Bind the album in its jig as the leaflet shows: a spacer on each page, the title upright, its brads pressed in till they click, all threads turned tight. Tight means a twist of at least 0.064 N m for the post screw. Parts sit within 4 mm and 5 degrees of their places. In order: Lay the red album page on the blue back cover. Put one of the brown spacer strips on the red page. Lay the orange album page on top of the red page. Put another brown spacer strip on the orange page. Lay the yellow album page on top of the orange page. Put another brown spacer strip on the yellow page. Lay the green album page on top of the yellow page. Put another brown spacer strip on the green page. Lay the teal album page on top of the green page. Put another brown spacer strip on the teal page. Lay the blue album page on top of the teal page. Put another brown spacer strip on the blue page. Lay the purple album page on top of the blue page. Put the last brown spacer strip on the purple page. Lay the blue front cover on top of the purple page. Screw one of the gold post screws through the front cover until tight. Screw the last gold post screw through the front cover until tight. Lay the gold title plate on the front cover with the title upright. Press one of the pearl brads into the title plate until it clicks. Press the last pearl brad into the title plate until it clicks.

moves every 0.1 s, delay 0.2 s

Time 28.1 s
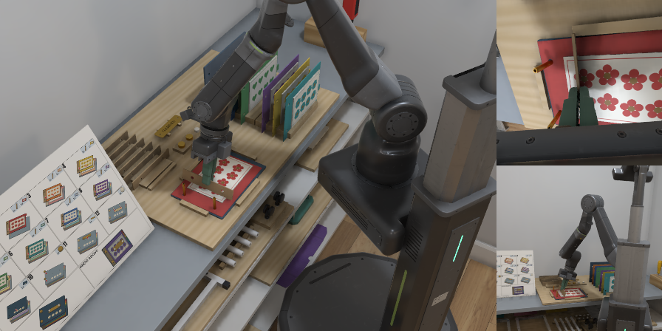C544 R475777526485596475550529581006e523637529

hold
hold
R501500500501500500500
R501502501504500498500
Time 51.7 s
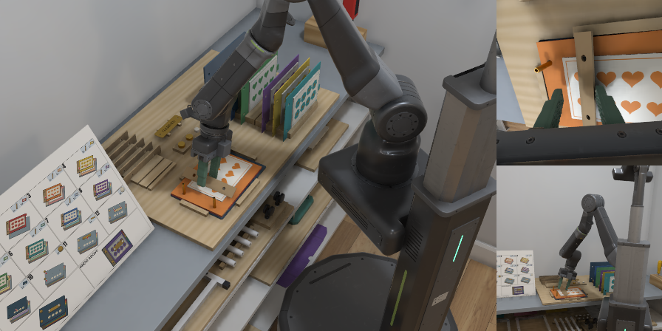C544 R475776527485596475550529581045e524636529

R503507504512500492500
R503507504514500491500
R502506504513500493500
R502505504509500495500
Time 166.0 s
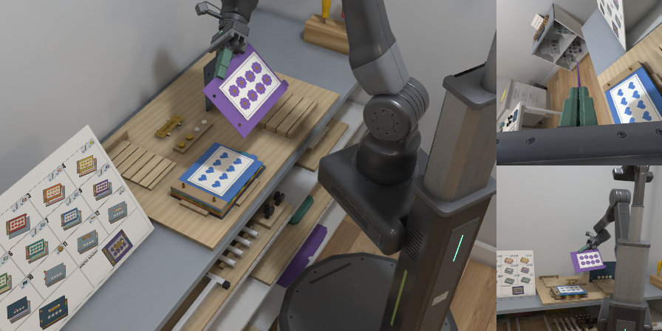C544 R481721549481539410454577544001e542629561

R474544472491503480500
R477547478490503480500
R480548483490503480500
R483549488491503481500
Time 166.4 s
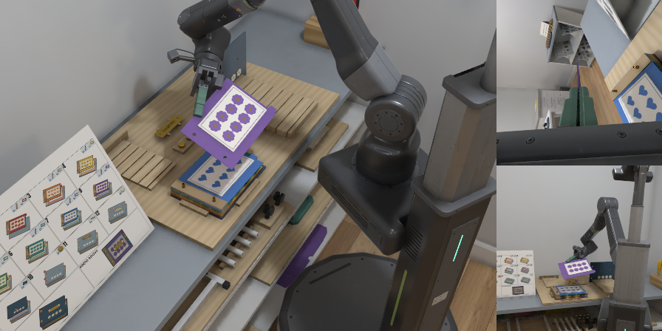C544 R469740536488531406481593533001e521644563

R486548491492503482500
R491543495493502486500
R495536498495502490500
R499526500
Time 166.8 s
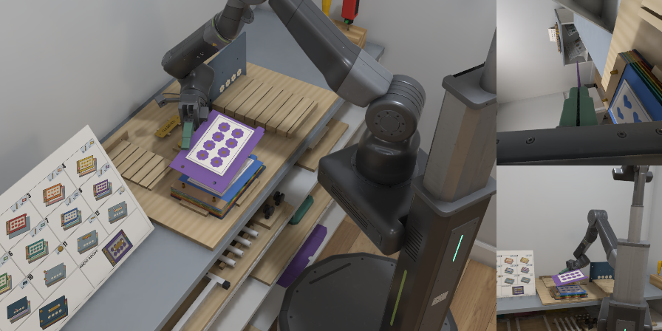C544 R462760532492522403508597521001e504663567

R502517501
R503508502
R502502501
hold
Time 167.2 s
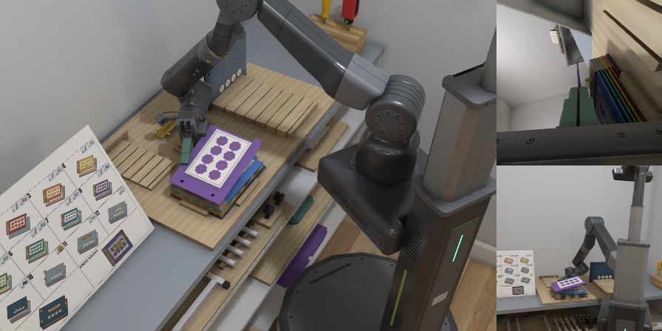C544 R462769533492520402512597519001e500671570

hold
hold
hold
R502499500
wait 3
R501500500
R502502500
R502503500
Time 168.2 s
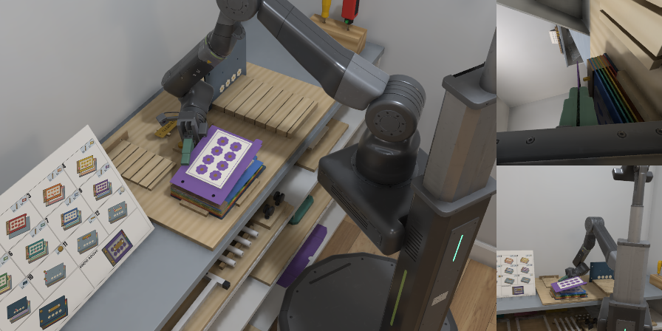C544 R462769533492520402512597519001e500671570

R502504500
R501504500
R501504500
hold
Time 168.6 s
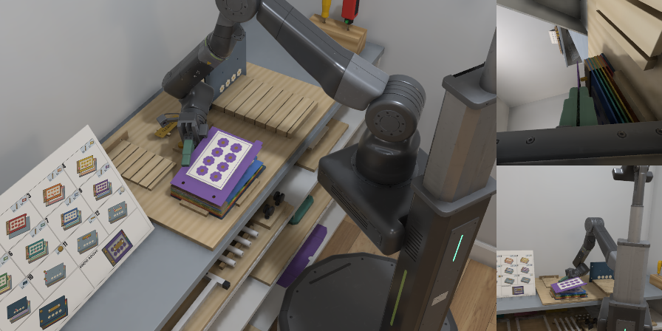C544 R462770533492520402512597519001e499672570

hold
hold
R501500499501500499500
R501500499502500499510
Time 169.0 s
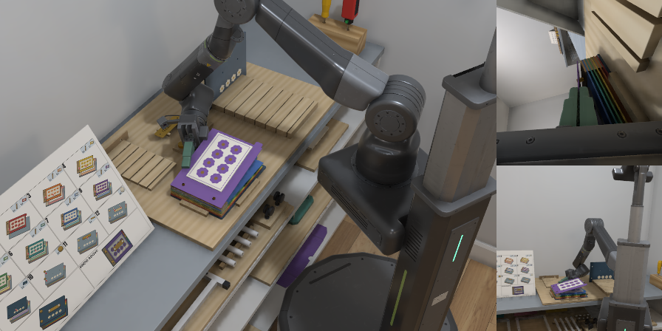C544 R462772533492520402512597519001e499673570

R501500500501500499507
hold
hold
hold
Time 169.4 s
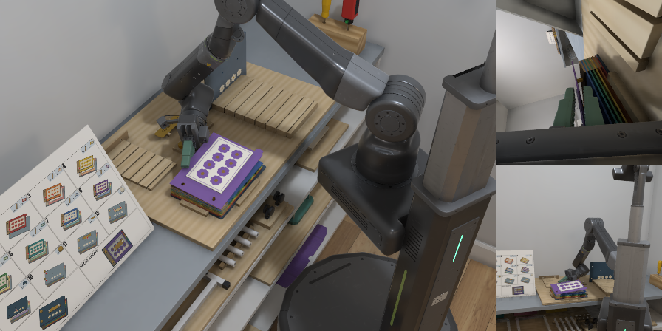C544 R462772533492522403513597520010e499673570

hold
R501499499501500500500
R501499500503499500500
R500499500506499500500
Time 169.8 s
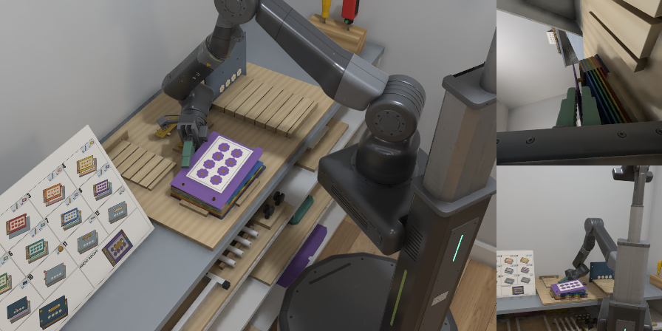C544 R462772533492522403513597521007e499672570

R498500501509499499500
R496501502510499499500
R494502504509499499500
R493501505506499499500
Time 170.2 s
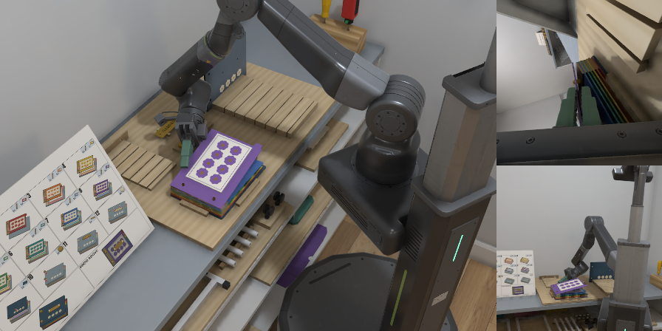C544 R461772533494533406514594532007e500668567

R492497506505500500500
R492493505505500500500
R495488503507499499500
R497485501508499499500
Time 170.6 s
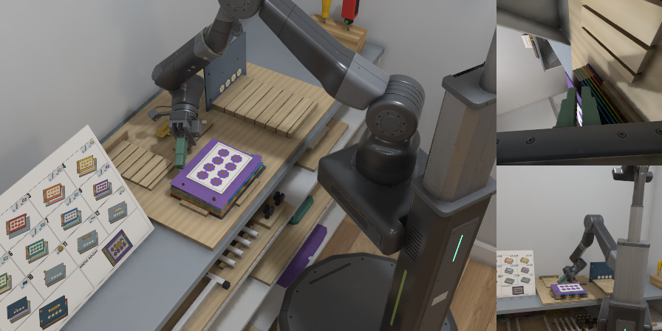C544 R457771536495541409515591540006e501666565

R499489500506499500500
hold
hold
R501499499
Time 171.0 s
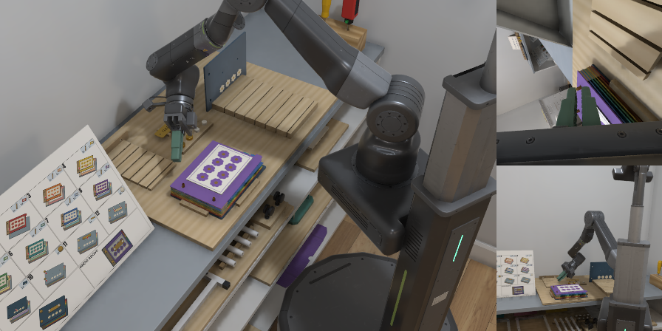C544 R456768536497548412515587547006e504661562

hold
hold
hold
R501499499
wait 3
R498494501505495503511
R494488502510490506500
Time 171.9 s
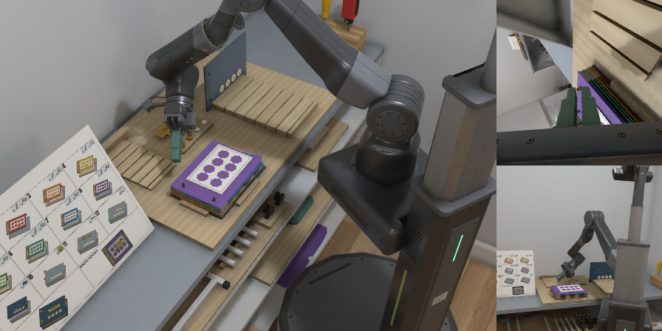C544 R456768536497548412515587547006e504661562

R488485503514485509500
R483486505517482510500
R476492511519481511500
R470498515519481512500
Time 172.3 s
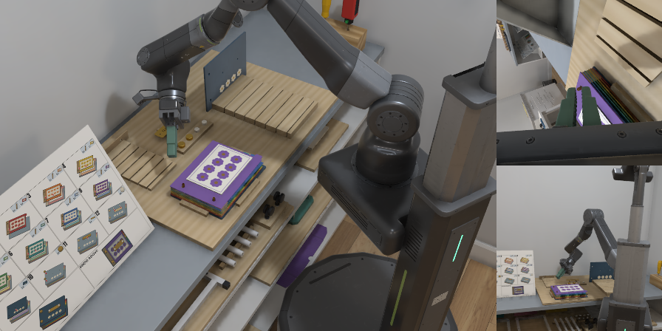C544 R452763537505562421497579561017e505656555

R466504518519481511500
R464507520519481511500
R463508521519480512500
R463508522519480512500
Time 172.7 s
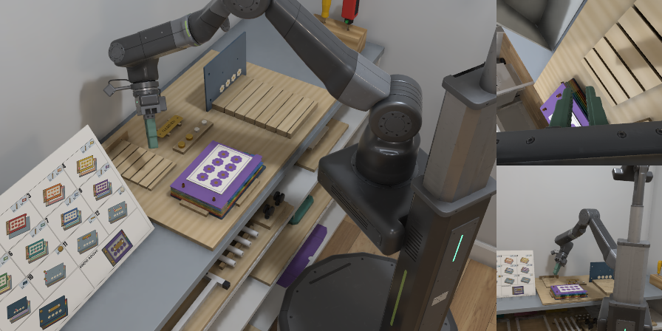C544 R438763544513582445465556575017e500660549

R462507522519481512500
R462507521519481512500
R466508519519481512500
R471509517519481511500
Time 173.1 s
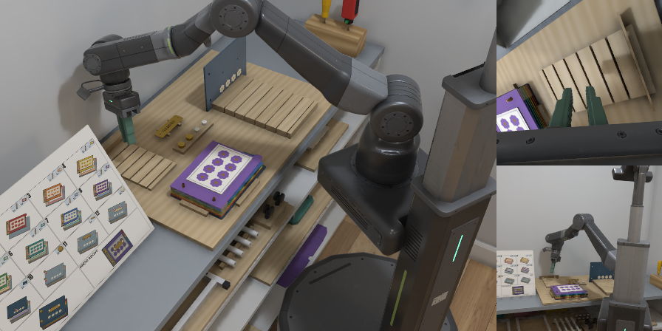C544 R421766554510596473436527572017e494669543

R481509512516484510500
R490508507512487508500
R498505504507493505500
R500502501503498502500
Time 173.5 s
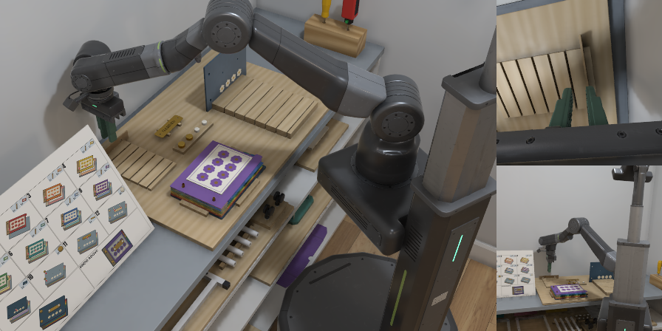C544 R410770560498600498417499556017e492671539

hold
hold
R502499500
hold
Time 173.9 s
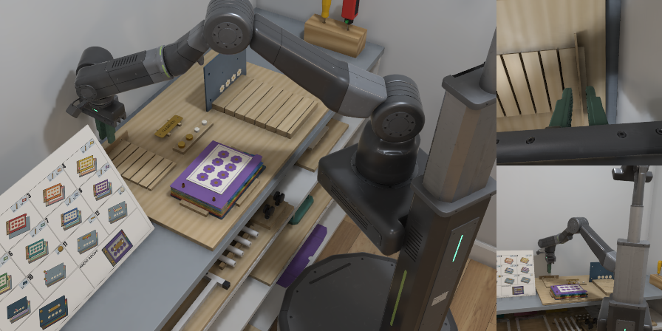C544 R409771560496600503415495552017e492671538

R502499501
hold
hold
R501499500
hold
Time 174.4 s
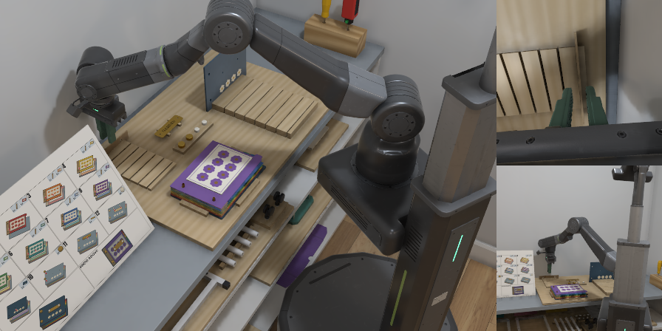C544 R409771561496600503415495552017e492671538

hold
R502504500
R501510500
R501515500
R500517500
R500514500
